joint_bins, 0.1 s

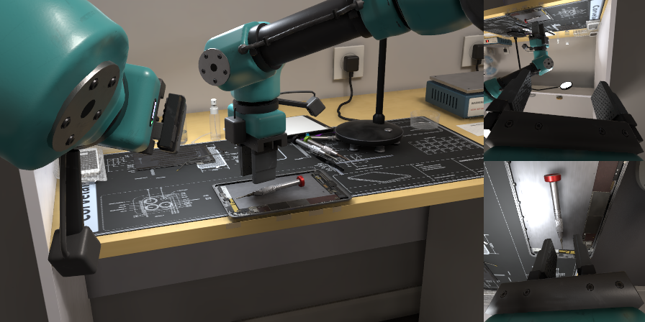R joints -19 81 38 -20 69 120, 821 12 50, 0 0 -100, -100 5 0, 29. L joints 23 17 118 93 35 24, 552 327 263, 78 -46 -42, 58 79 20, 94. Camera 123 465 393, 80 -48 -37, -53 -85 -4

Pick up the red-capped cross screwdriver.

128 128 128 128 128 128 77 128 128 128 128 128 128 255
